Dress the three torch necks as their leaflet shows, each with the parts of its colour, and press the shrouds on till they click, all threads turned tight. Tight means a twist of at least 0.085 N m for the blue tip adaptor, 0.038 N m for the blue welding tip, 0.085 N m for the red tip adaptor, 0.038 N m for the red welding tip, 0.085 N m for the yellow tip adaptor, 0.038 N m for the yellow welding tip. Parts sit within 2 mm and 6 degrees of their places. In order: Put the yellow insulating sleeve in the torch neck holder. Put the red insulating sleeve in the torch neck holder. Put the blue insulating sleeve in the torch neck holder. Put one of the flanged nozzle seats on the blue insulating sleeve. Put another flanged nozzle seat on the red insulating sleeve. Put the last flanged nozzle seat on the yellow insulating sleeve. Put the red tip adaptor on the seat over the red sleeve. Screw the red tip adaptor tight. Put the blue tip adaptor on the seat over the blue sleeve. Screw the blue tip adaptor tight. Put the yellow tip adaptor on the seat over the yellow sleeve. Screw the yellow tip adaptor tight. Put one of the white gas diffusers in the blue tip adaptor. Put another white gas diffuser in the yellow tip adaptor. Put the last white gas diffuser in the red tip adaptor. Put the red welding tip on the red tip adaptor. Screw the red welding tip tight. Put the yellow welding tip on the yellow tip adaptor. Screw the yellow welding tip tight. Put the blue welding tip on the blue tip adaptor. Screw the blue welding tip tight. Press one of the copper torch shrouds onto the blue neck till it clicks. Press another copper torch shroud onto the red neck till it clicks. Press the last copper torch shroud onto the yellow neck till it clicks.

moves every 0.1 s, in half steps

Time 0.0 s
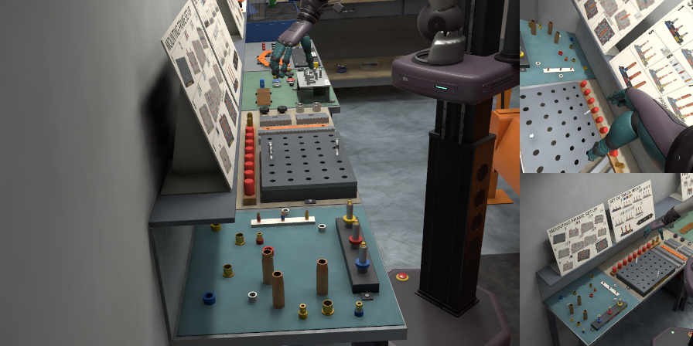C526 R520606636500600500421500439096t515488623i521606624m504606625r487607622l472604602e605491636

R506502500
B498504497
R499502499 B499510487
B502518472
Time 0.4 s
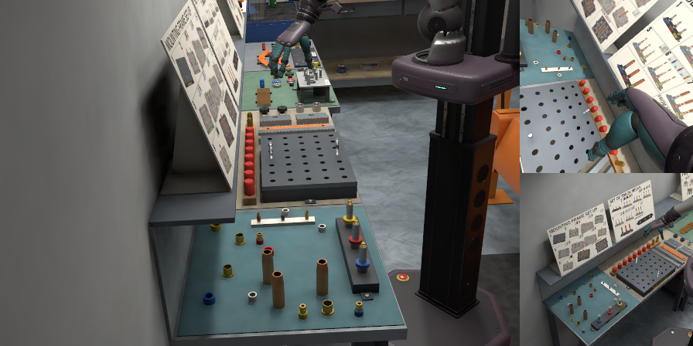C526 R519606638501600500419500441096t515488623i521606624m504606625r487607622l472604602e603491636

B505526458
B508533448
B508539442
B510543433
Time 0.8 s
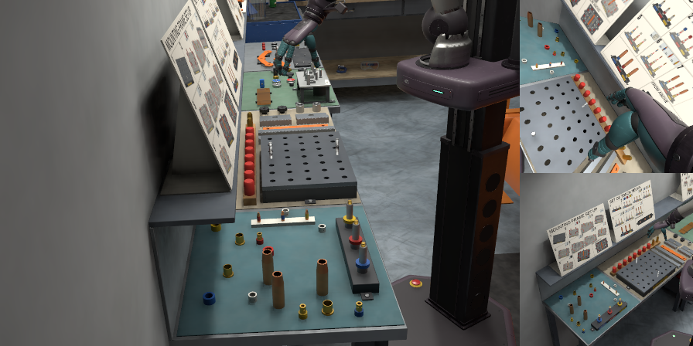C526 R523606642501600500412501452096t515488623i521606624m504606625r487607622l472604602e607491628

B512544424
B513545418
B513543423
B514540428
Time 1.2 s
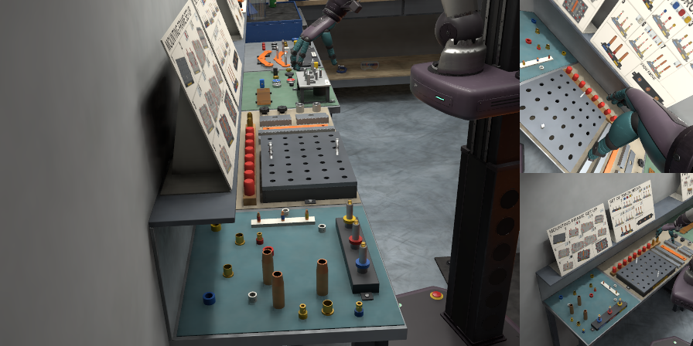C526 R537605647500600500403500475096t515488623i521606624m504606625r487607622l472604602e612491616

B513535434
B511529444
B510523454
B510516466
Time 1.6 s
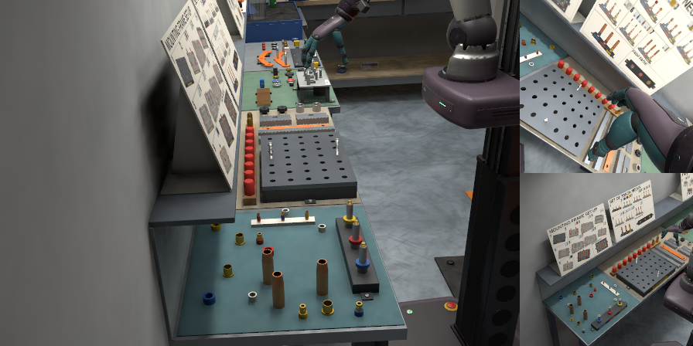C526 R543606651500600500400500490096t515488623i521606624m504606625r487607622l472604602e610492611

B508509480
B505506492
B503513499
B502526500
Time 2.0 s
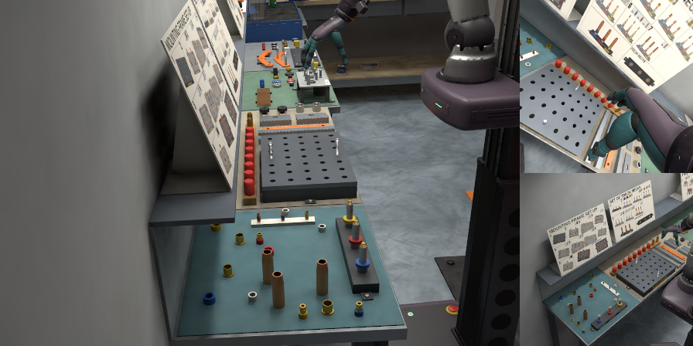C526 R543606651500600500400500492096t515488623i521606624m504606625r487607622l472604602e609492608

B503540500
B503551500
B503560501
B503564501
